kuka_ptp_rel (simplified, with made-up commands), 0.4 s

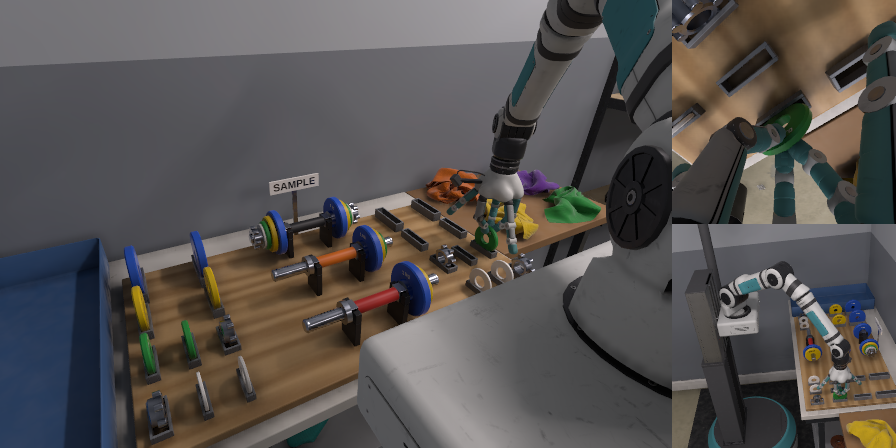R joints 39 56 83 0 41 50, 534 -386 87, 0 0 -100, 1 -100 0, 6, tips 0 -11 146, 100 -33 140, 6 9 146, -6 9 146, -97 -32 142. Torso joints 777. Base. Camera -9 324 561, 76 -41 -50, -46 -89 1

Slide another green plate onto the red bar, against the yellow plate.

PTP_REL {A1 -1.60, A2 -7.86, A3 8.98, A4 -0.01, A5 -1.12, A6 1.61}
GRIP(18.9)
SET_index({index_x -1.2, index_y 0.7, index_z 0.7})
SET_ring({ring_x -0.9, ring_y -0.7, ring_z 0.9})
